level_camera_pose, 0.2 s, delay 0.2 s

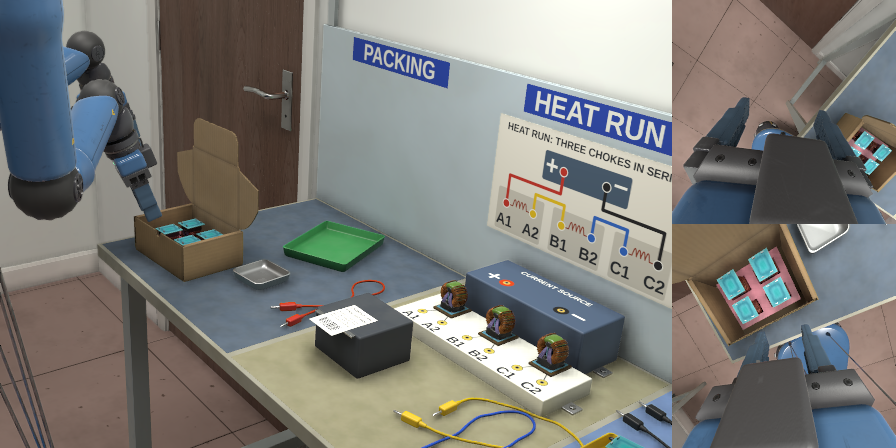R -324 585 1489, 32 94 14, 40 0 -92, 48. L -452 545 1768, 15 94 31, 90 0 -43, 94. Base. Camera 719, 2 37 93, 100 -5 0
R419646622532594514540500408048 L387636692515594531590500457094 B500500500

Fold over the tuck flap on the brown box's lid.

B477573419
